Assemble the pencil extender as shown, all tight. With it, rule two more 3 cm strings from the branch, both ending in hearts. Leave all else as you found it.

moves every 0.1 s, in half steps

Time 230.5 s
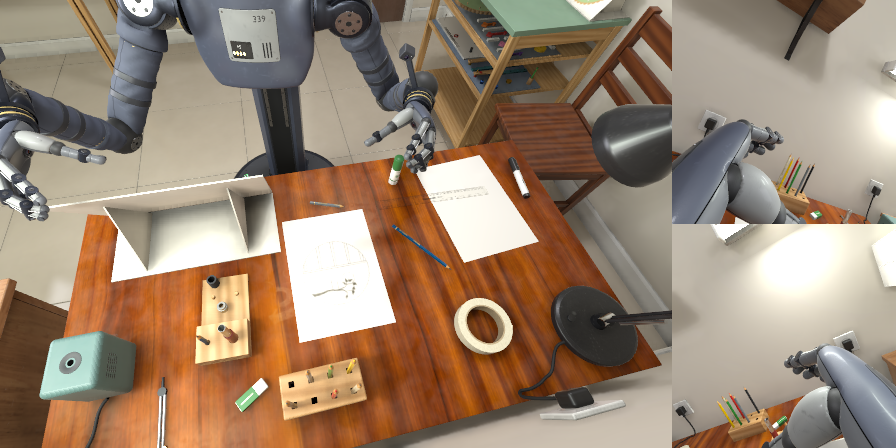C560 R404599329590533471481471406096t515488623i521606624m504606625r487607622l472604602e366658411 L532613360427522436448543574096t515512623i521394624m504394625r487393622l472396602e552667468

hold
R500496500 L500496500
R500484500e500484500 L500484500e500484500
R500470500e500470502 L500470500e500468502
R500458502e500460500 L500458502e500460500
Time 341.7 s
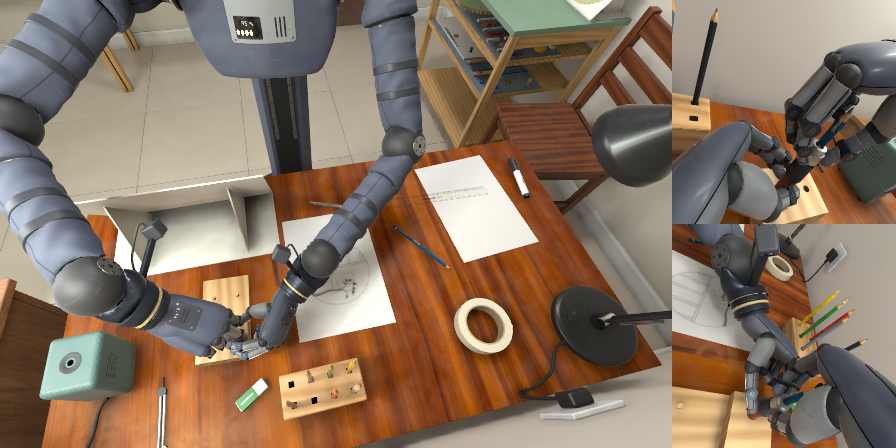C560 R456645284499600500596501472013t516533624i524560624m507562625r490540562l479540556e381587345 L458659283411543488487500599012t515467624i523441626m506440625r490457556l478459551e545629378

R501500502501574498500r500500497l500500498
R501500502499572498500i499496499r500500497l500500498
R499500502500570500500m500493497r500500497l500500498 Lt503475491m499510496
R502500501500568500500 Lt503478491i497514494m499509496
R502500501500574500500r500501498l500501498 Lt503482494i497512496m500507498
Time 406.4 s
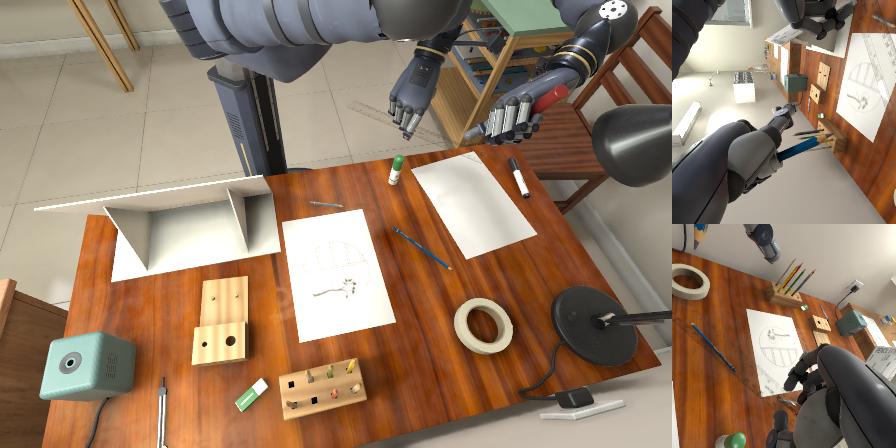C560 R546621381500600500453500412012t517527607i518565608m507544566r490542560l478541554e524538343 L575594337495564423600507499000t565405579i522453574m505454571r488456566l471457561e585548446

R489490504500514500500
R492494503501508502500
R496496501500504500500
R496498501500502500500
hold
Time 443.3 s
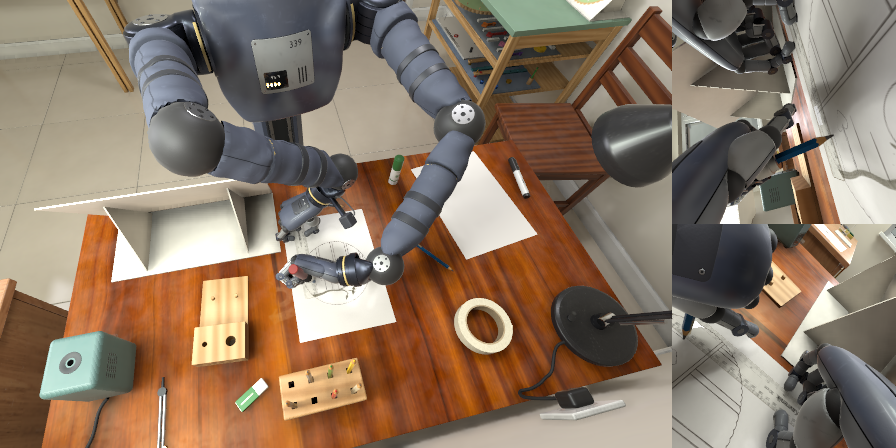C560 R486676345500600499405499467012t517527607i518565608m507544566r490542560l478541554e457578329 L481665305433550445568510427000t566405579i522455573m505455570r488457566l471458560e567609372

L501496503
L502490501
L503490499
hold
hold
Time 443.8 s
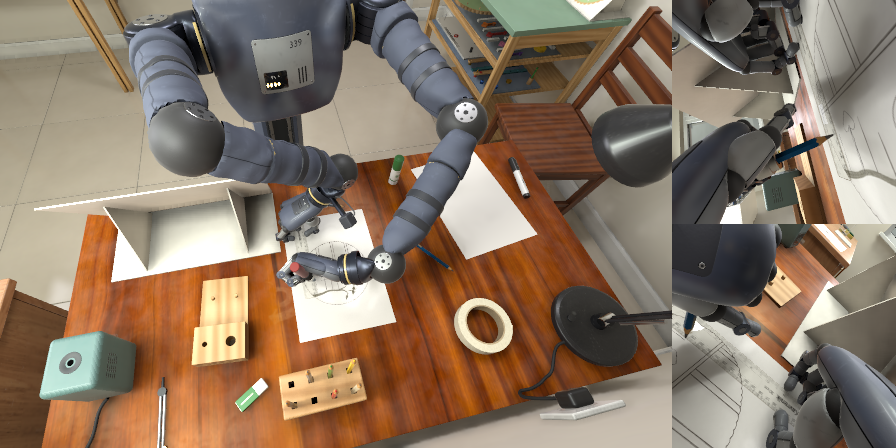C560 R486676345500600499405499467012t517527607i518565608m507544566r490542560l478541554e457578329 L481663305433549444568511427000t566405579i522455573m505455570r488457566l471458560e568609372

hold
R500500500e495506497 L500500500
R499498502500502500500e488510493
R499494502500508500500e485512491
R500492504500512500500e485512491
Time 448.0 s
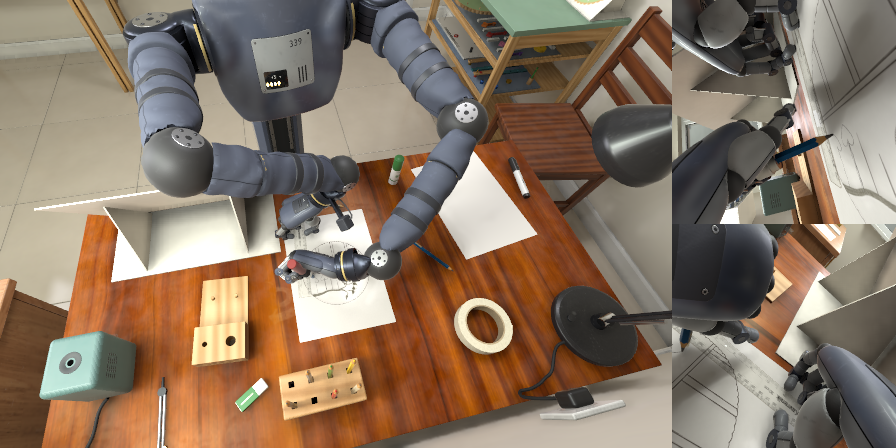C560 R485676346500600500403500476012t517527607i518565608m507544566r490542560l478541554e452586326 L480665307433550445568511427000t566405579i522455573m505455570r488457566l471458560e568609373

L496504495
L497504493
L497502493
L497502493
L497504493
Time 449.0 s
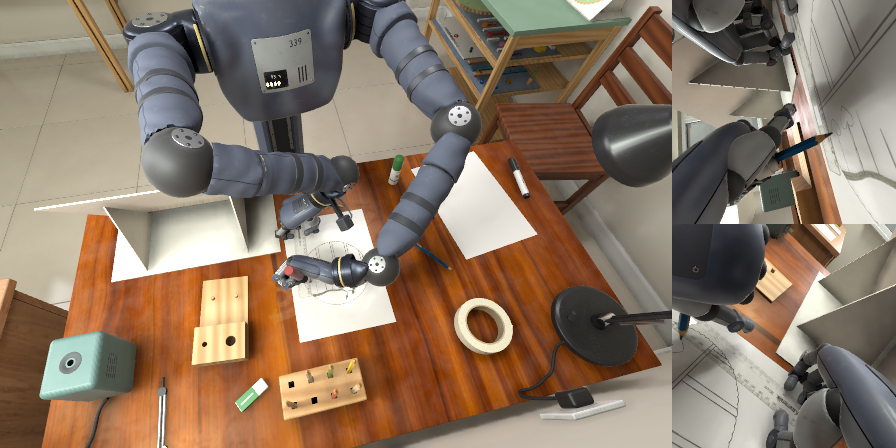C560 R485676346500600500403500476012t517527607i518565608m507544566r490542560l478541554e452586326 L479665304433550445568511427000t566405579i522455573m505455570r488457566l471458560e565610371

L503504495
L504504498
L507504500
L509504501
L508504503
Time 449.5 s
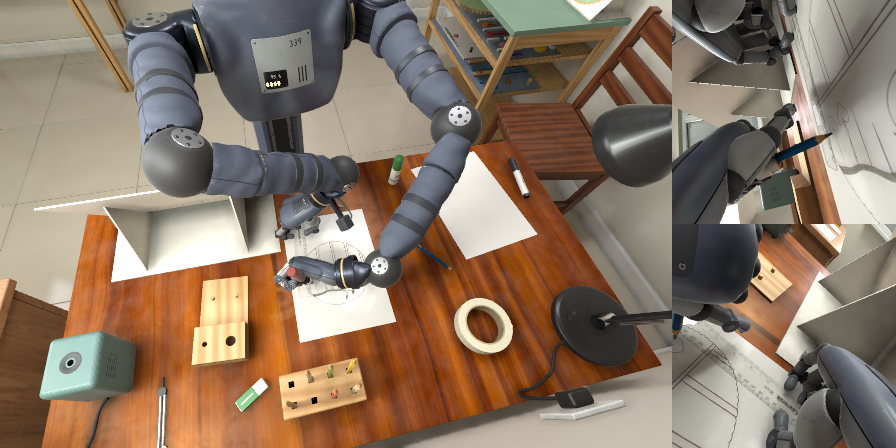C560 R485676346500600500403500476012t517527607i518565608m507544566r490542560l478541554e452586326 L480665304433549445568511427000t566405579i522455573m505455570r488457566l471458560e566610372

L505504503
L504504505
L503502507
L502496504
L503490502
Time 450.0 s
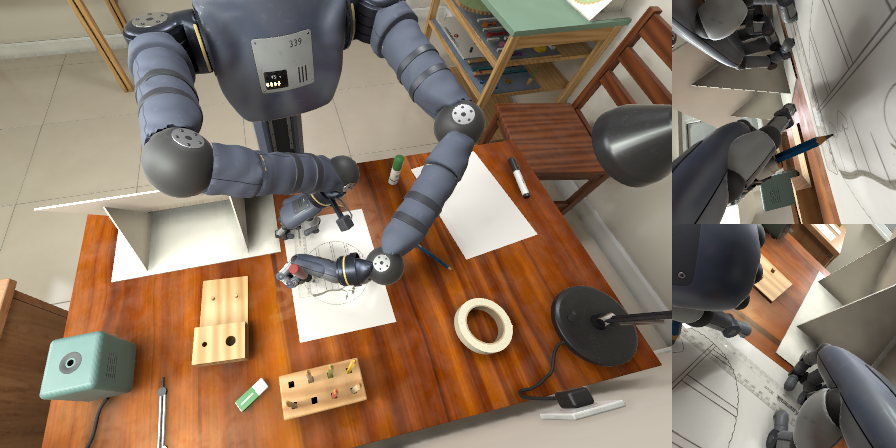C560 R485676346500600500403500476012t517527607i518565608m507544566r490542560l478541554e452586326 L481664305433549445568511427000t566405579i522455573m505455570r488457566l471458560e567610372

L502490501
hold
hold
hold
R502498501 L500490500
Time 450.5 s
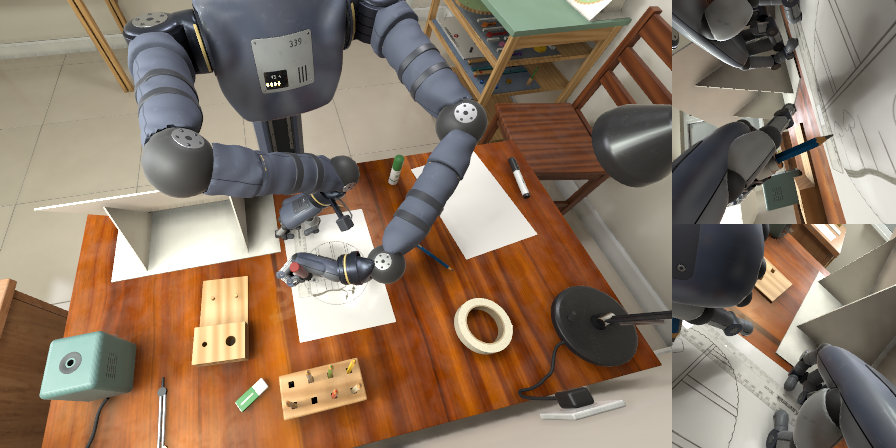C560 R485676346500600500403500476012t517527607i518565608m507544566r490542560l478541554e452586326 L481663305433549444568511427000t566405579i522455573m505455570r488457566l471458560e568609373

R502494501 L500476500
R504486500 L500456496503500499500e503462495
R509480501 L503436492505500496500
R519478500500494500500 L504418482508500491500
R527476498500490500500 L508408472512500488500
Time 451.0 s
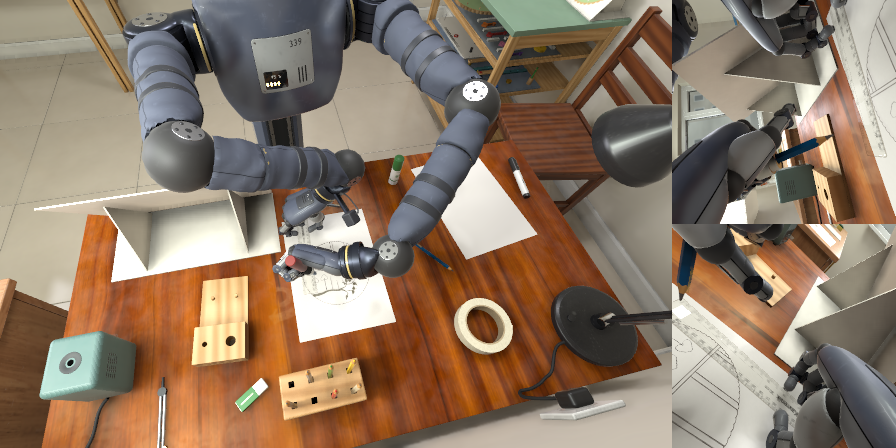C560 R489672346500600500404500473012t517527607i518565608m507544566r490542560l478541554e453584327 L482646302435554447568511428000t566405579i522455573m505455570r488457566l471458560e568597371

R533474492500484500500 L509404466515500488500
R535474489500478500500 L508406468515500488500
R529482483498476499500 L506416471512500488500
R524490477498474499500 L506432475510500492500
R520496475500472500500 L503454483506500494500
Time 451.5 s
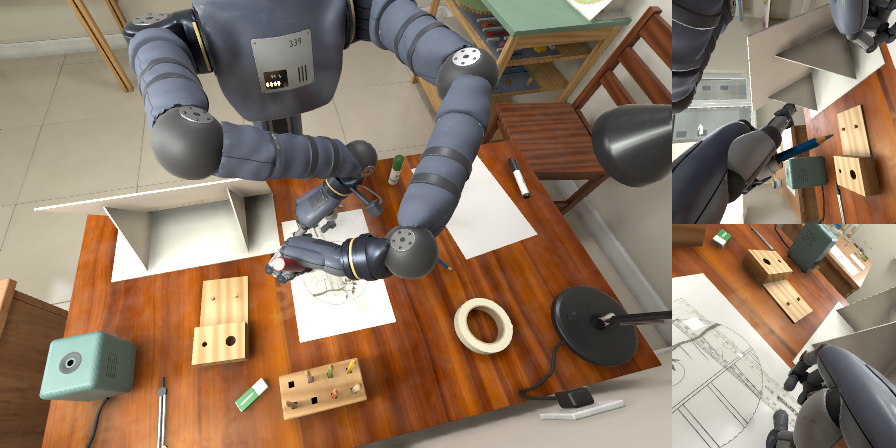C560 R497667342500600500412500453012t517527607i518565608m507544566r490542560l478541554e457580329 L484625294441566454569513429000t566405579i522455573m505455570r488457566l471458560e559581367

R517498476500472500500 L502472489505500496500
R515500476500472500500 L500486496
R515500476500472500500
R516498474500472500500
R516498474498472499500
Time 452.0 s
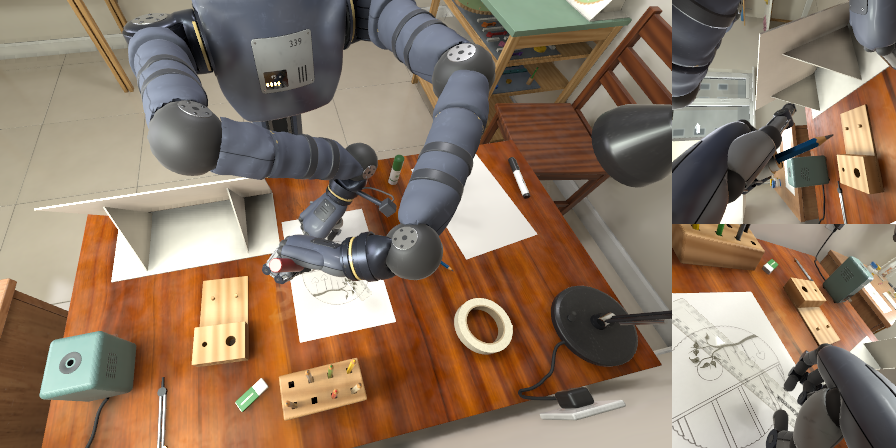C560 R501667335499600500428500431012t517527607i518565608m507544566r490542560l478541554e457578329 L485622293442568455570513429000t566405579i522455573m505455570r488457566l471458560e557579367

R516500474498472499500
R513500475500472500500
R513500475500472500500e485504493
R515500476500472500500e483518489
R514500478500476500500e486514492
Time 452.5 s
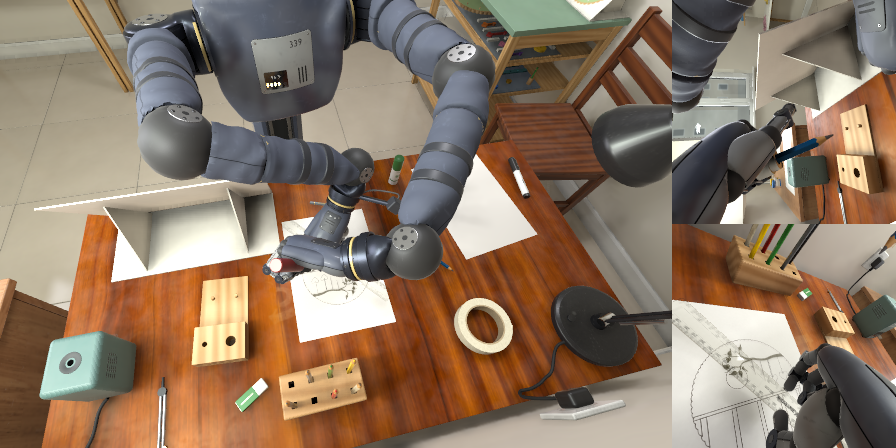C560 R505667328499600500449500414012t517527607i518565608m507544566r490542560l478541554e454578328 L485622293442568455570513429000t566405579i522455573m505455570r488457566l471458560e557579367

R513498480498480499500
R511498486498482499500
R507500488500486500500e485506493
R504500490500490500500e486520492
R503500495e488516493
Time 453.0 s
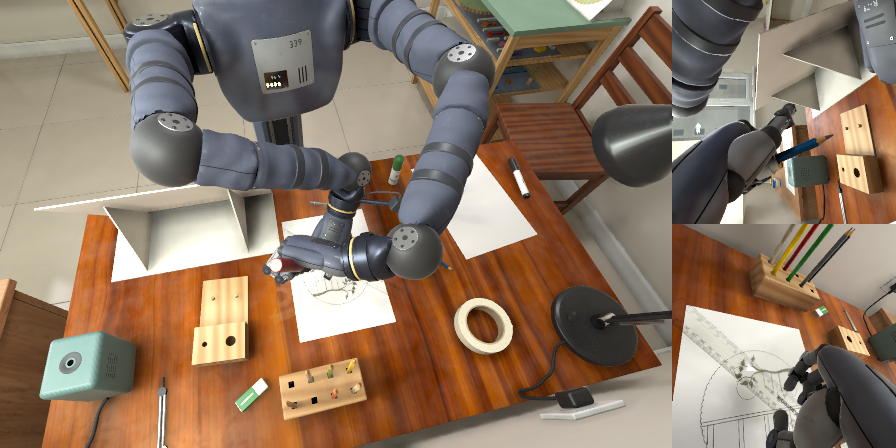C560 R508667324499600500461499408012t517527607i518565608m507544566r490542560l478541554e451580326 L485622293442568455570513429000t566405579i522455573m505455570r488457566l471458560e557579367

hold
hold
hold
R500496500 L500496500
R500486500e497488498 L500488500e499480502
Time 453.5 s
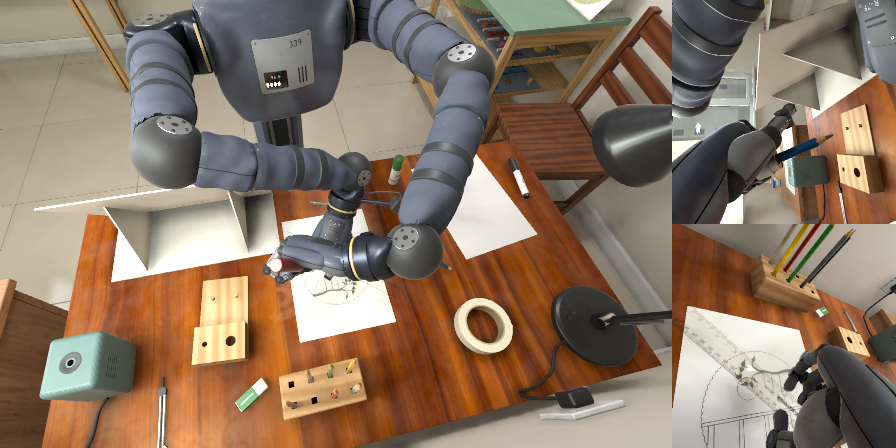C560 R508666324499600500461499408012t517527607i518565608m507544566r490542560l478541554e451581326 L485622293442568455570513429000t566405579i522455573m505455570r488457566l471458560e557579367

R500472500e497472498 L500472500e499464502
R499460502e498458499 L500458500e500456500
R499452502500498500500e497450501 L499450502e502452501
R500442500e496446500 L499442502e501448503
R500446500e497450501 L500448500e502450501
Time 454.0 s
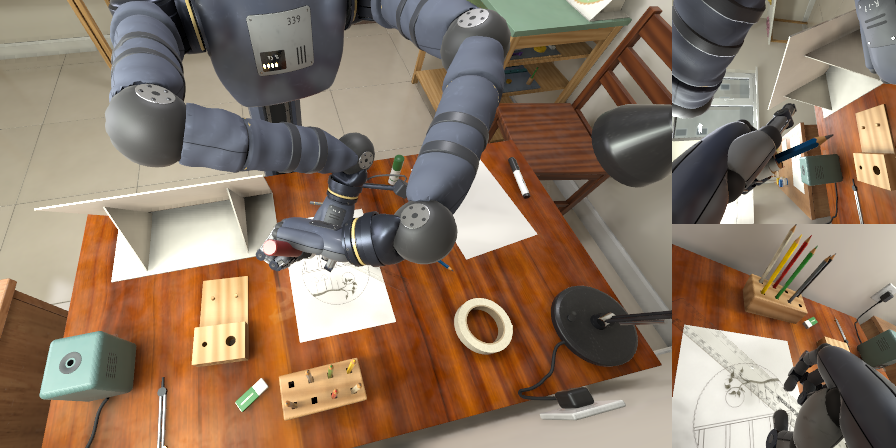C560 R508653324500600500462499408012t517527607i518565608m507544566r490542560l478541554e450569326 L485608293442568455570513429000t566405579i522455573m505455570r488457566l471458560e556567367

R500452500e500452500 L500452500e502454501
R500458500e500456500 L500456500e502456501
R500456500e500456500 L502456501e502454501
R500458500e500458500 L500458500e502456501
R500466500e503462499 L500466500e500460500
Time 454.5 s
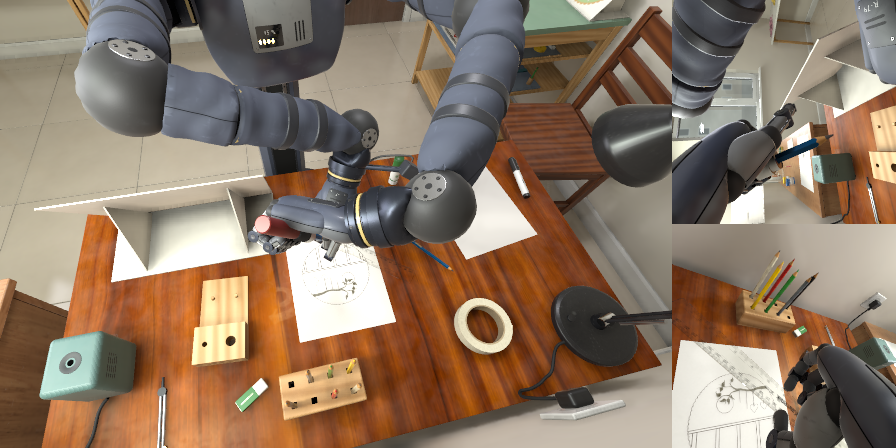C560 R508641324500600500462499408012t517527607i518565608m507544566r490542560l478541554e450557326 L485596293442568455570513429000t566405579i522455573m505455570r488457566l471458560e557554367

R499480502e503474499 L500480500e499472502
Le500492500
hold
hold
hold
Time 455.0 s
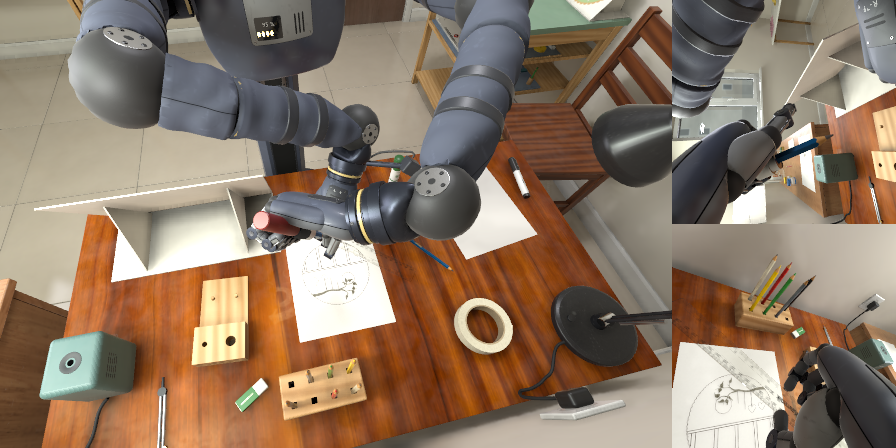C560 R508639324500600500462499408012t517527607i518565608m507544566r490542560l478541554e450554326 L485595293442568455570513429000t566405579i522455573m505455570r488457566l471458560e556551367

hold
R500498500
B500500501
B500500504
B500500508
B500500510
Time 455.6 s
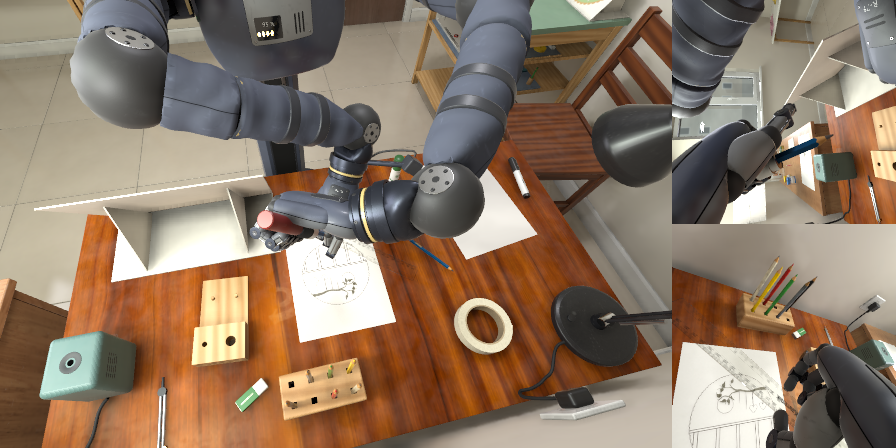C560 R509639324500600500463500407012t517527607i518565608m507544566r490542560l478541554e452554326 L486595293442568454570513430000t566405579i522455573m505455570r488457566l471458560e557551368

B500500512
B500500514
B500500515
B500500516
B500500516
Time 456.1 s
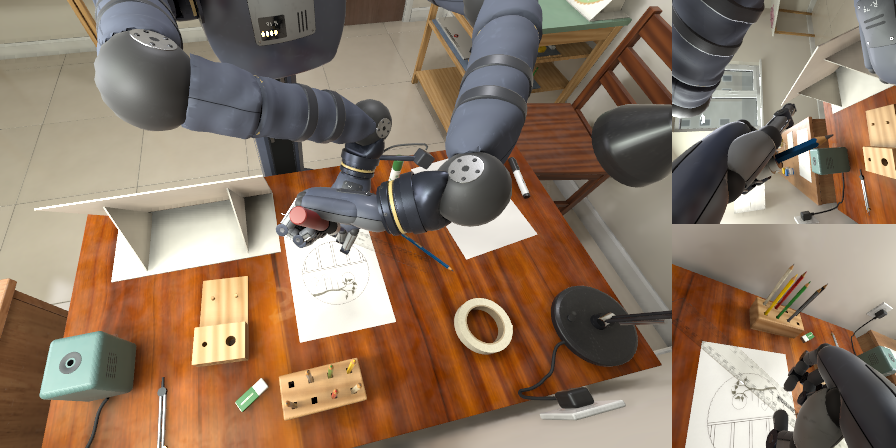C560 R515639327500600500468499405012t517527607i518565608m507544566r490542560l478541554e458554325 L494595294445568451574513434000t566405579i522455573m505455570r488457566l471458560e561551373

B500500516
B500500516
B500500515
B500500514
B500500513
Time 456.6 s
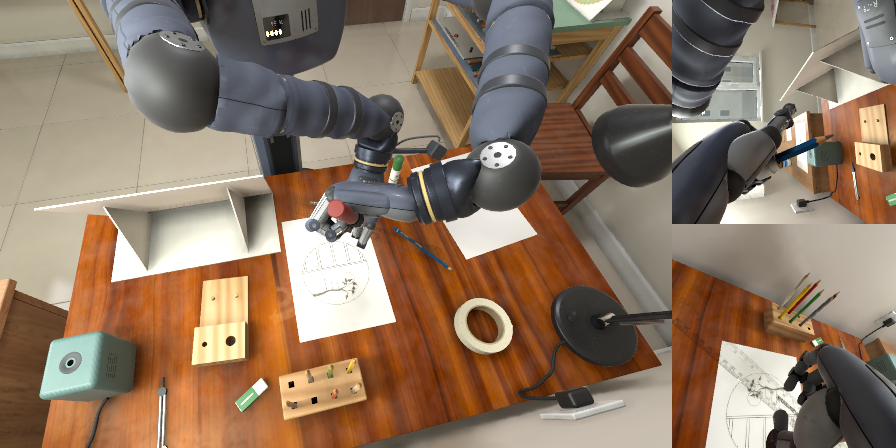C560 R522639330500600500474499404012t517527607i518565608m507544566r490542560l478541554e465554325 L503595296448568448578513439000t566405579i522455573m505455570r488457566l471458560e565551378

B500500511
B500500508
B500500505
B500500503
hold
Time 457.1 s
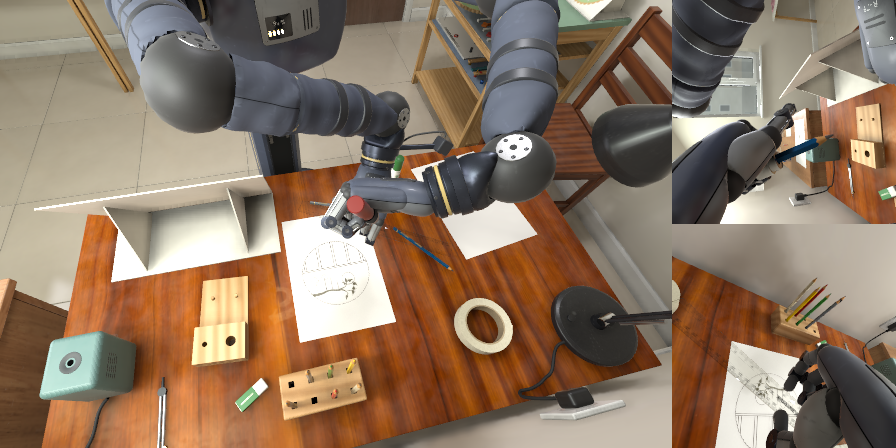C560 R525639331500600500476499403012t517527607i518565608m507544566r490542560l478541554e468554324 L507595297449568447580513441000t566405579i522455573m505455570r488457566l471458560e566551381

B500500502
B500500505
B500500508
B500500510
B500500512
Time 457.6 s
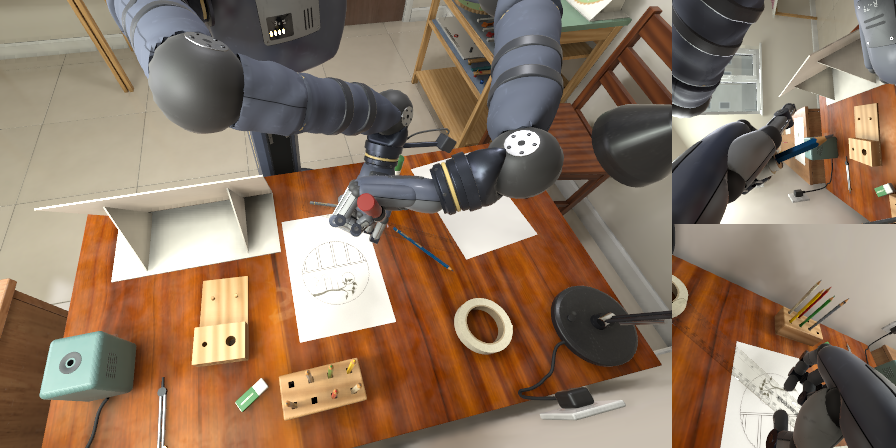C560 R527639332500600500479499402012t517527607i518565608m507544566r490542560l478541554e470554324 L510595298451568445581513443000t566405579i522455573m505455570r488457566l471458560e568551383

B500500513
B500500515
B500500516
B500500516
B500500516
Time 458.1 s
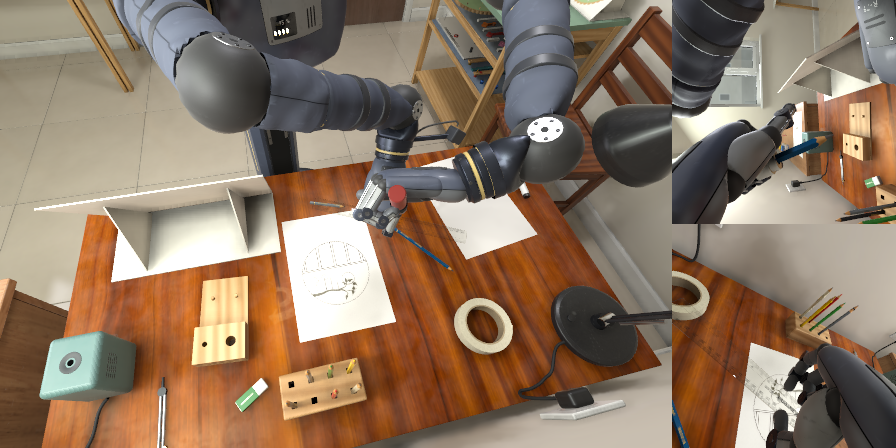C560 R533639336500600499484499401012t517527607i518565608m507544566r490542560l478541554e477554325 L518595301454568443584513447000t566405579i522455573m505455570r488457566l471458560e571551389

B500500516
B500500515
B500500514
B500500512
B500500510
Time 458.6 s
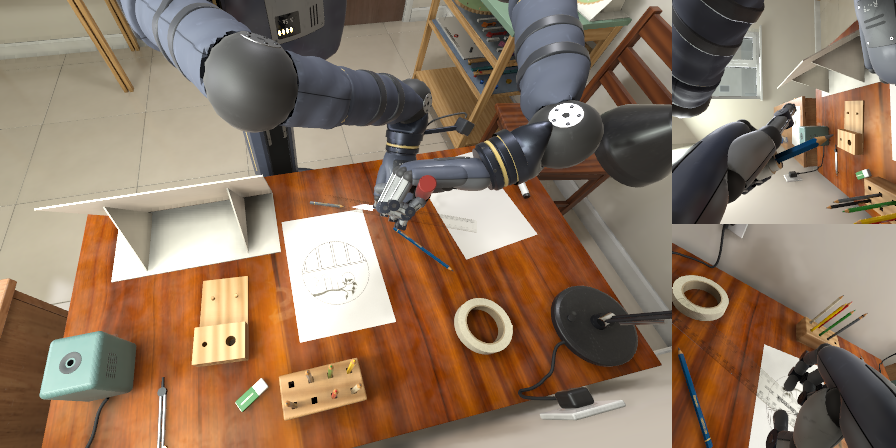C560 R539639340500600499490499401012t517527607i518565608m507544566r490542560l478541554e483554325 L526595304457568440587513452000t566405579i522455573m505455570r488457566l471458560e573551394

B500500508
B500500506
hold
B500500501
B500500502
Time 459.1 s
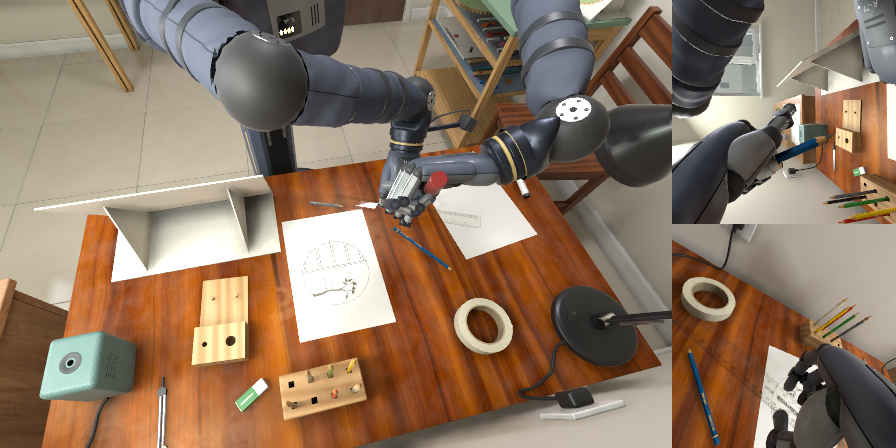C560 R541639341500600499492499400012t517527607i518565608m507544566r490542560l478541554e485554326 L528595305458568439588513454000t566405579i522455573m505455570r488457566l471458560e574551396

B500500505
B500500508
B500500511
B500500512
B500500514
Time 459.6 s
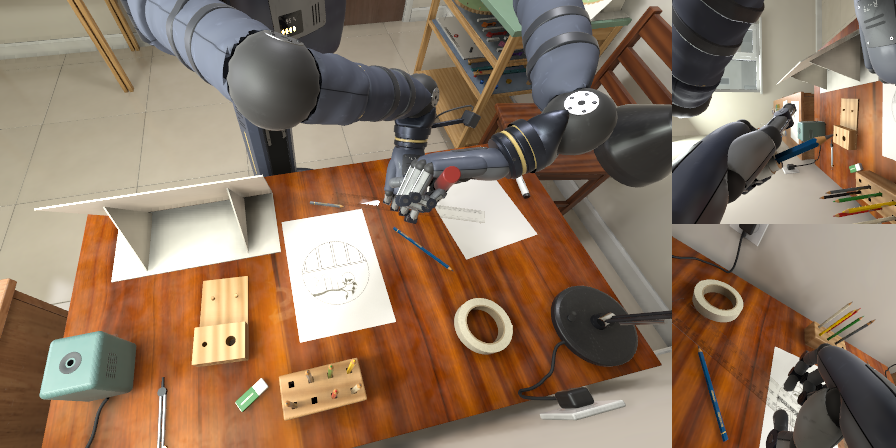C560 R544639343500600499495499400012t517527607i518565608m507544566r490542560l478541554e489554326 L533595307460568438589513457000t566405579i522455573m505455570r488457566l471458560e576551400

B500500515
B500500516
B500500516
B500500516
B500500516
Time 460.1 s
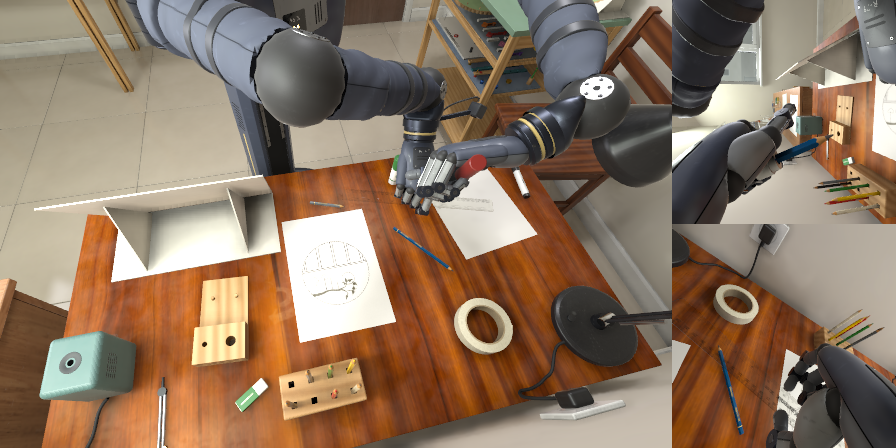C560 R550639348500600499501499400012t517527607i518565608m507544566r490542560l478541554e496554328 L541595311464568436592513462000t566405579i522455573m505455570r488457566l471458560e578551406

B500500515
B500500514
B500500512
B500500509
B500500507
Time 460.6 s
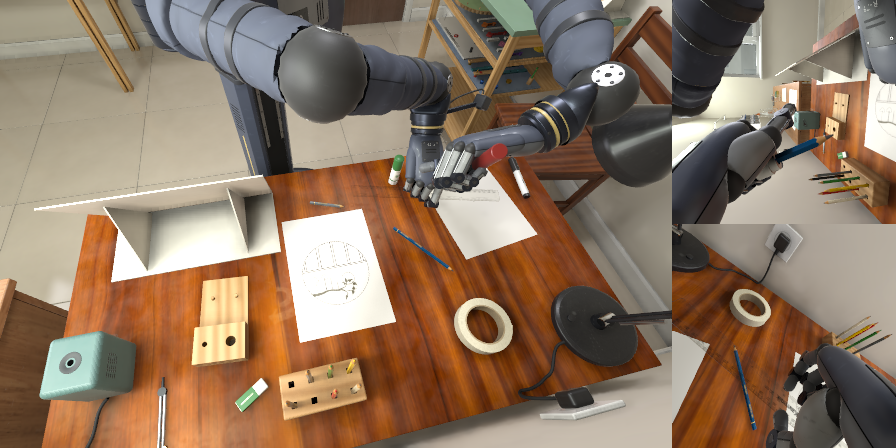C560 R554639352500600499506499400012t517527607i518565608m507544566r490542560l478541554e502554329 L547595314467568434593513467000t566405579i522455573m505455570r488457566l471458560e579551412

B500500505
hold
B500500501
B500500503
B500500506
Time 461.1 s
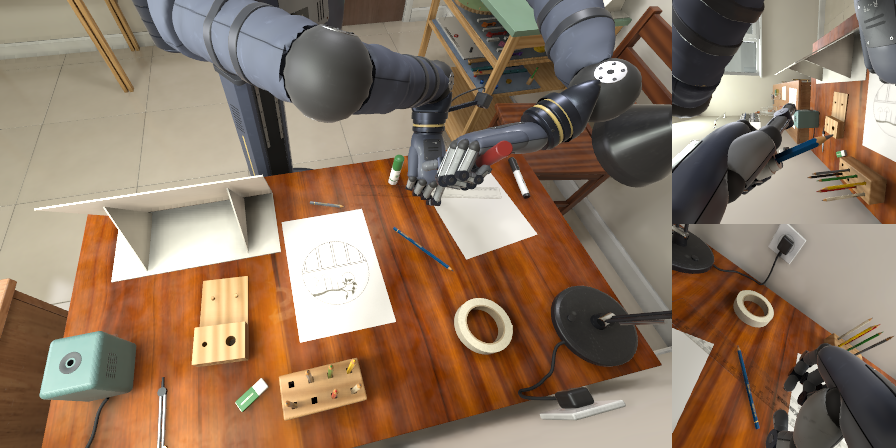C560 R555639353500600499507499400012t517527607i518565608m507544566r490542560l478541554e503554329 L548595315468568434594513468000t566405579i522455573m505455570r488457566l471458560e580551413

B500500508
B500500511
B500500513
B500500514
B500500515
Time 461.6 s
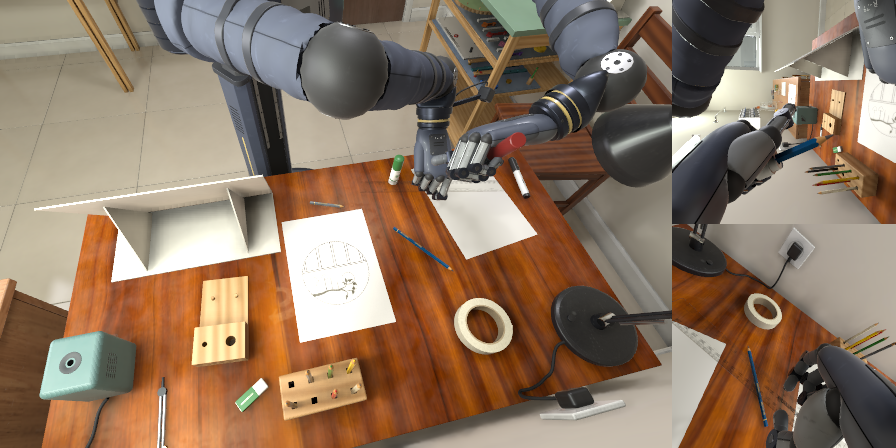C560 R559639357500600499511499401012t517527607i518565608m507544566r490542560l478541554e508554331 L554595319471568432595513472000t566405579i522455573m505455570r488457566l471458560e581551418

B500500516
B500500516
B500500516
B500500516
B500500515
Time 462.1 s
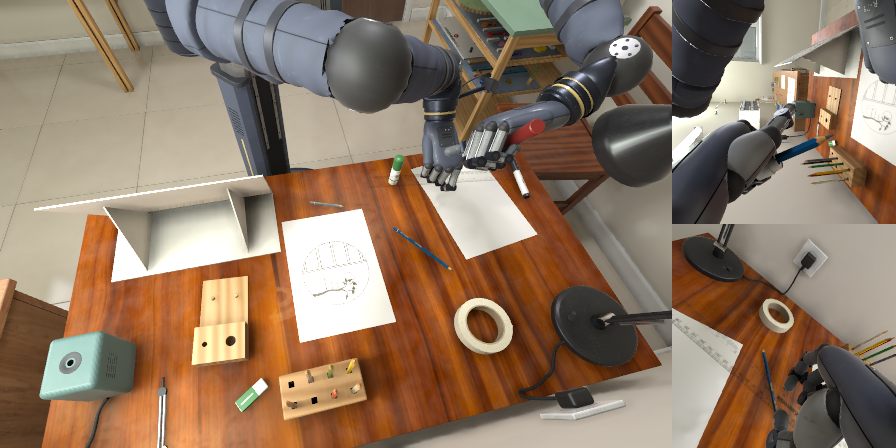C560 R564639363500600499518499402012t517527607i518565608m507544566r490542560l478541554e514554334 L561595324475568431597513478000t566405579i522455573m505455570r488457566l471458560e582551425

B500500514
B500500512
B500500510
B500500507
B500500505
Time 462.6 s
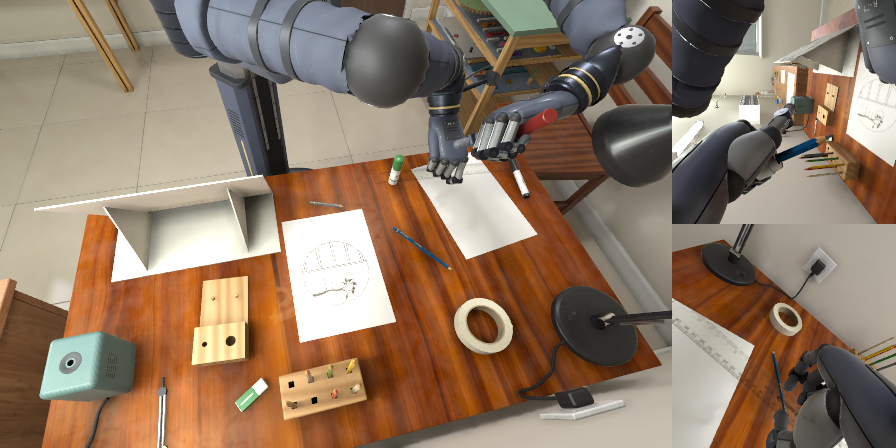C560 R567639367500600499522499402012t517527607i518565608m507544566r490542560l478541554e519554336 L566595328478568430598513482000t566405579i522455573m505455570r488457566l471458560e582551430

hold
B500500502
B500500505
B500500509
B500500512
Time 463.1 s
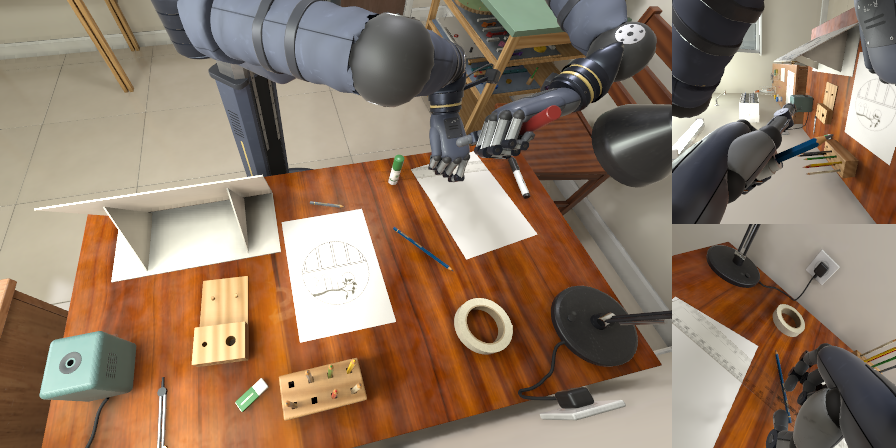C560 R568639368500600499524500403012t517527607i518565608m507544566r490542560l478541554e521554336 L568595330480568429598513484000t566405579i522455573m505455570r488457566l471458560e583551432

B500500514
B500500515
B500500514
B500500511
B500500507
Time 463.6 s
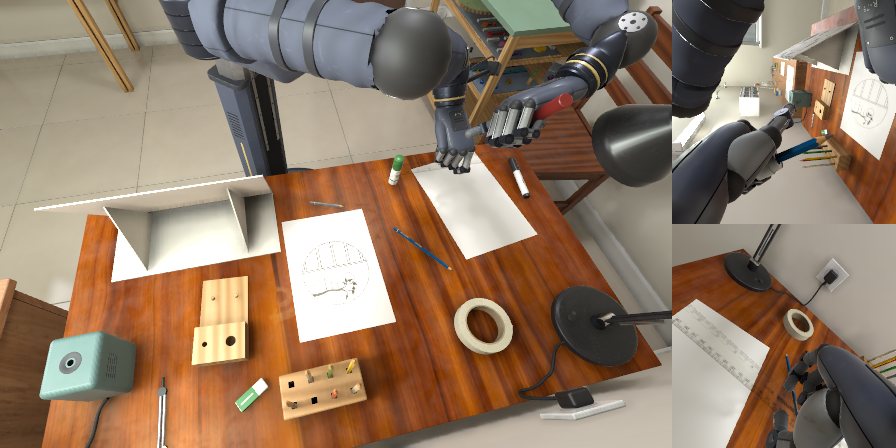C560 R572639374500600499529499404012t517527607i518565608m507544566r490542560l478541554e526554339 L573595335483568428599513489000t566405579i522455573m505455570r488457566l471458560e583551438

hold
hold
hold
R500504500
R500512500
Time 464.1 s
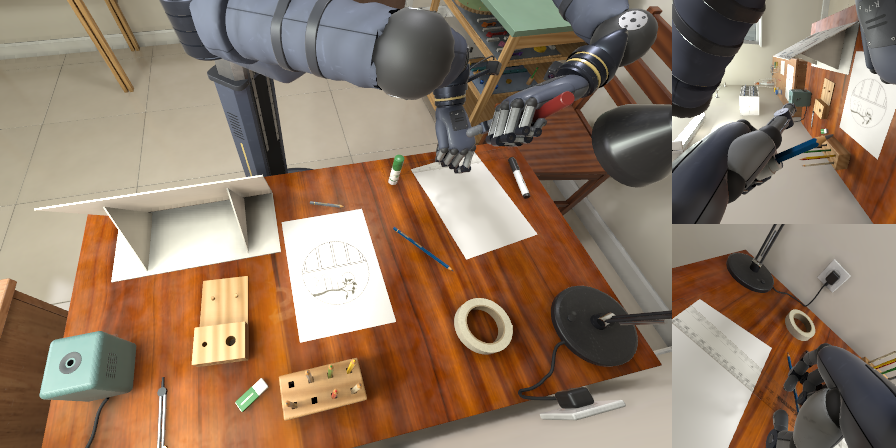C560 R572640374500600499529499404012t517527607i518565608m507544566r490542560l478541554e527554340 L574595336484568428599513489000t566405579i522455573m505455570r488457566l471458560e583551438

R498524501
R498536501
R498548501e503552497
R498556501e502564493
R500562500e499558496
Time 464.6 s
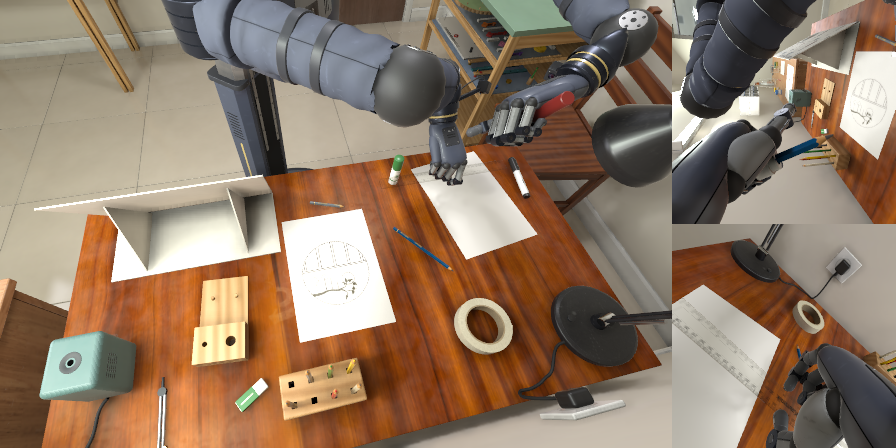C560 R572652374500600499529500404012t517527607i518565608m507544566r490542560l478541554e527564339 L574595336483568428599513489000t566405579i522455573m505455570r488457566l471458560e583551438

R500564500e498562501
R498564501e497564503
R499560503e492562501 L501498502
R499556503e490558501
R498546501e493544505
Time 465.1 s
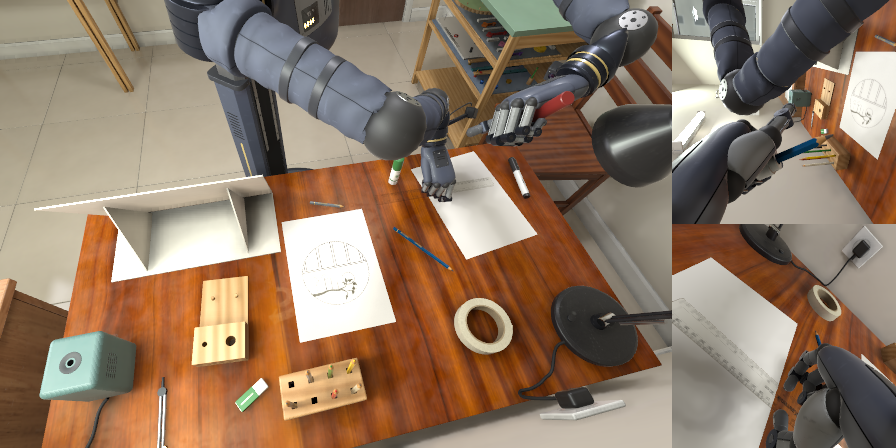C560 R572669374500600499529500404012t517527607i518565608m507544566r490542560l478541554e526581340 L574595336483568428599513489000t566405579i522455573m505455570r488457566l471458560e583551438

R498534501
R500524500
R500518500502498499500
R500516500
R500514500
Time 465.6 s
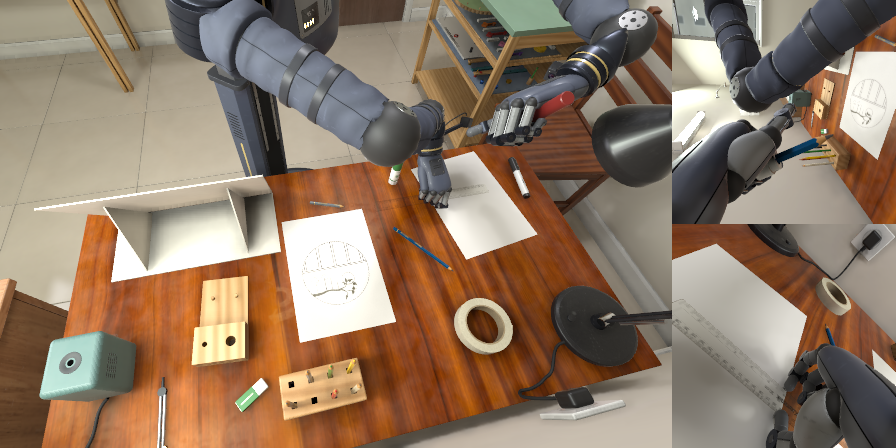C560 R572675374500600500530500405012t517527607i518565608m507544566r490542560l478541554e525586341 L574595336483568428599513489000t566405579i522455573m505455570r488457566l471458560e583551438

R499510503
hold
R500500500
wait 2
Ri500496498m500500501
R500500500t500498499i500502499m500500504r500500502l501499502
Rt500493500i499509500m500500506r500501504l501498503
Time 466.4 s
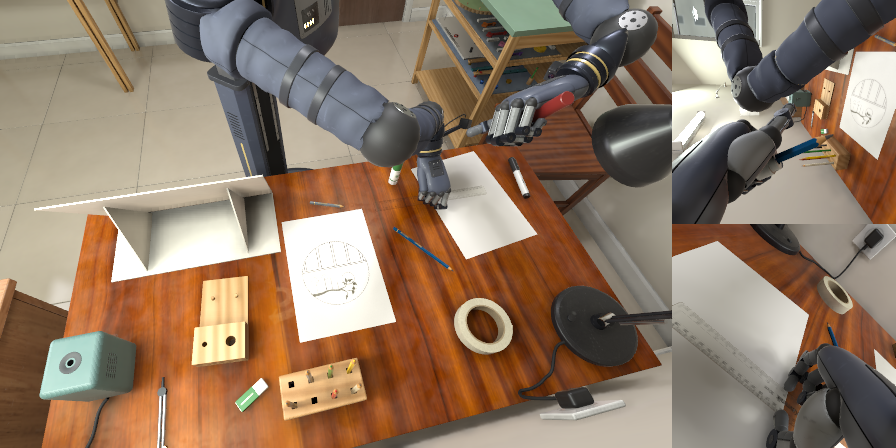C560 R572676375500600500530500405013t516527607i518565607m507544568r490542560l479541555e526587342 L574595336483568428599513489000t566405579i522455573m505455570r488457566l471458560e583551438

Rt499491500i499511500m500500506r500499506l500499502
Rt499492500r500498504l500500502
Rl500500502
Rt500499500r500500501
hold
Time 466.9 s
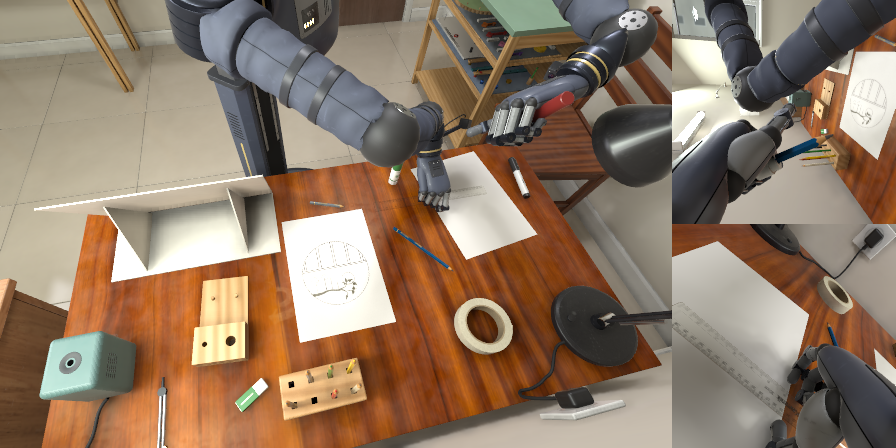C560 R572676375500600500530500405028t516517607i516576607m506544574r490540566l479539559e525587342 L574595336483568428599513489000t566405579i522455573m505455570r488457566l471458560e583551438

R500494500l500500501
R500486500
R500472500
R500458500
R498438501
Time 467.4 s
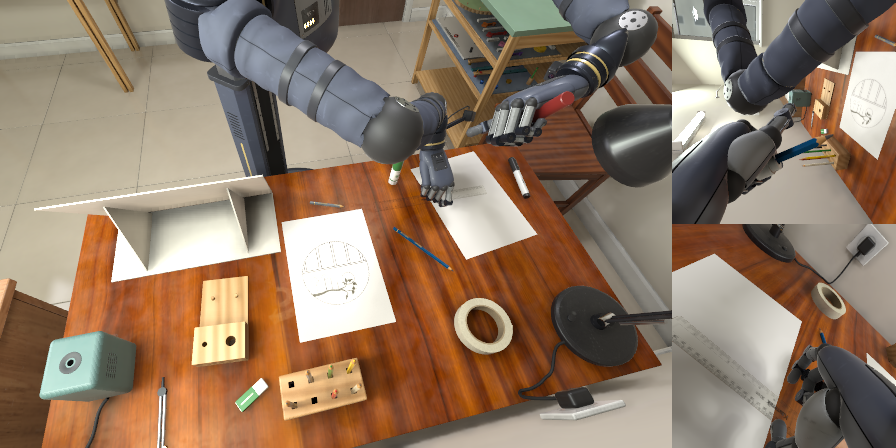C560 R572670375500600500530500405027t516518607i516576607m506544574r490540566l478539559e526583340 L574595336483568428599513489000t566405579i522455573m505455570r488457566l471458560e583551438

R498418501
R496402501499498496500
R490396501497496492500
R484396501498494488500
R479396505497490484500
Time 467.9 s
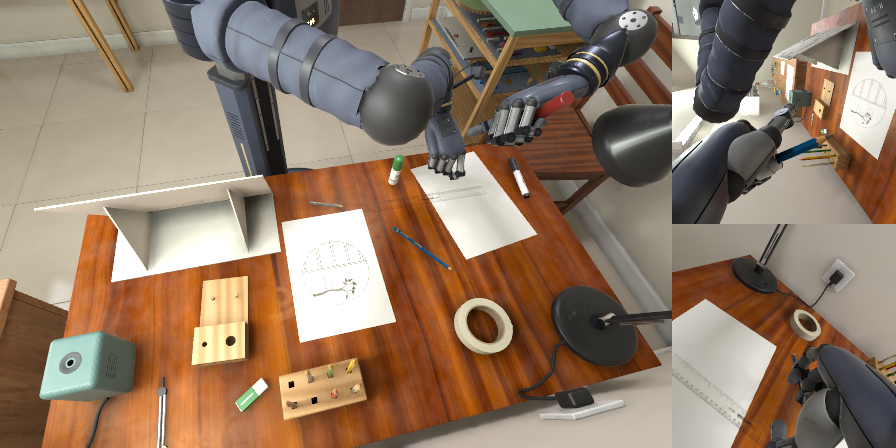C560 R569641375508600499533496406027t516518607i516576607m506544574r490540566l478539559e524567334 L574595336483568428599513489000t566405579i522455573m505455570r488457566l471458560e583551438

R474396505496488482500
R472398505498488482500e476424481
R472398505498486482500e473410488
R472398505496486482500e468402494
R474406505496488482500e466408499
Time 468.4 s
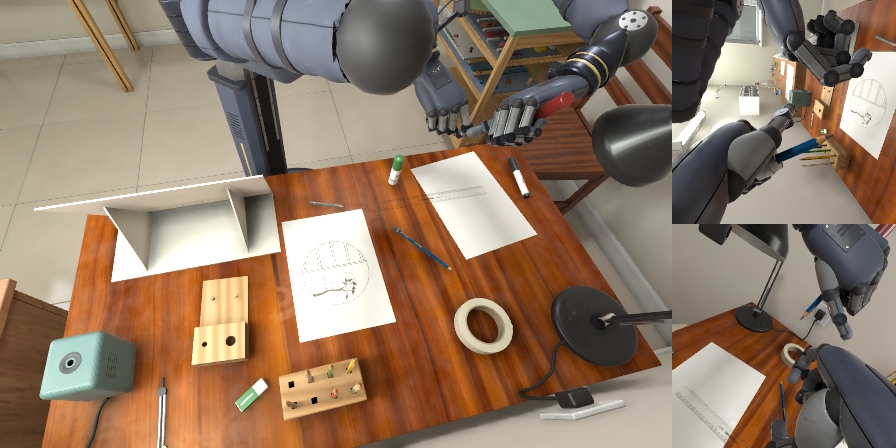C560 R562612376526596498544486411027t516518607i516576607m506544574r490540566l478539559e516544329 L574595336483568428599513489000t566405579i522455573m505455570r488457566l471458560e583552438

R479418505497490484500e467430497
R484438503499494490500
R490462501500496494500
R496480499
R500492500499498498500
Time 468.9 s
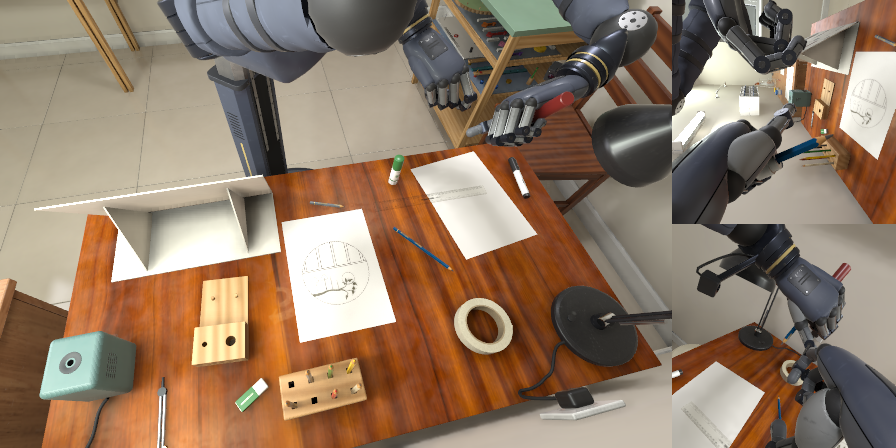C560 R559600377534594498547482413027t516518607i516576607m506544574r490540566l478539559e510533328 L574595336483568428599513489000t566405579i522455573m505455570r488457566l471458560e583551438

hold
hold
hold
R499500498 L499498498
B500500498
L498500501 B500500495
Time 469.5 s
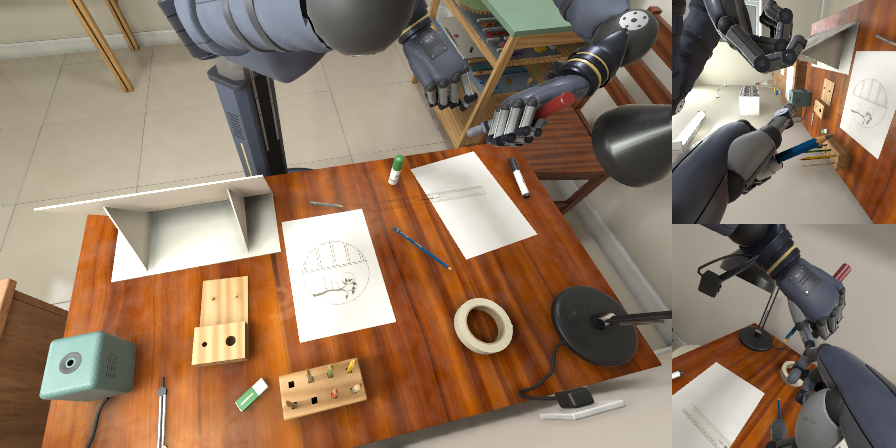C560 R559600376534594498547481414027t516518607i516576607m506544574r490540566l478539559e509533328 L574595335483568428599513489000t566405579i522455573m505455570r488457566l471458560e583551438

L498500501 B500500492
B500500490
B500500488
B500500486
B500500485
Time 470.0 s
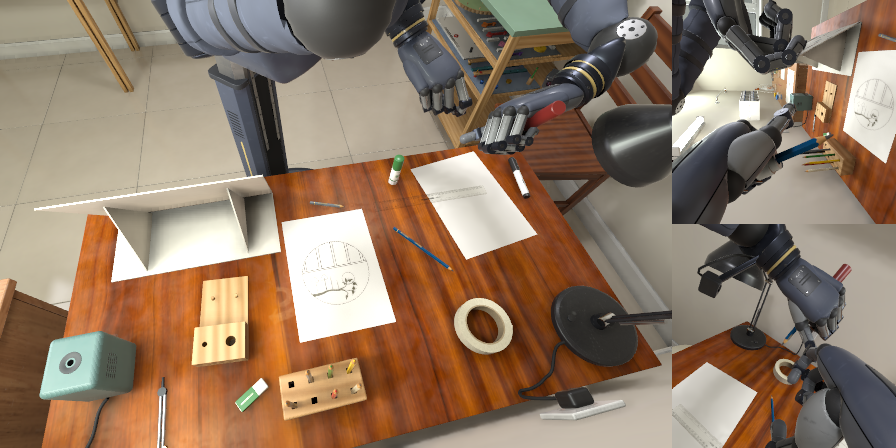C560 R556600372534594497543481412027t516518607i516576607m506544574r490540566l478539559e505533326 L569595331480568429598513485000t566405579i522455573m505455570r488457566l471458560e583551433

B500500485
B500500484
B500500483
B500500484
B500500485
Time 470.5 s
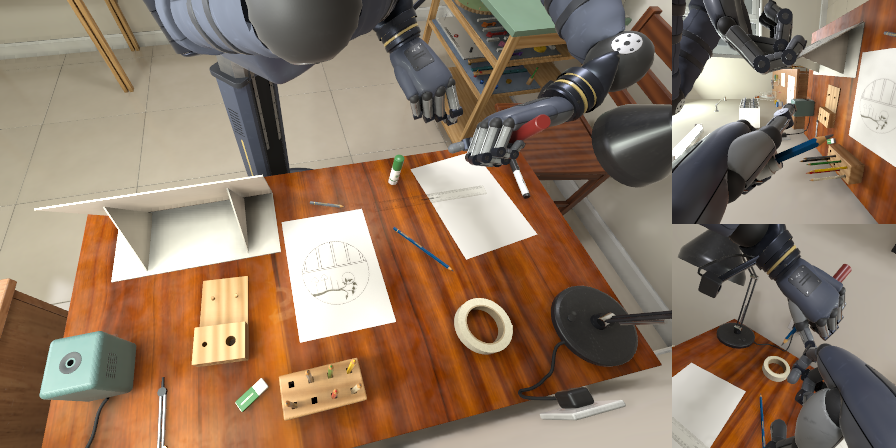C560 R552600367534594495537481409027t516518607i516576607m506544574r490540566l478539559e498533324 L562595325476568430597513479000t566405579i522455573m505455570r488457566l471458560e582551426

B500500486
B500500487
B500500489
B500500491
B500500493
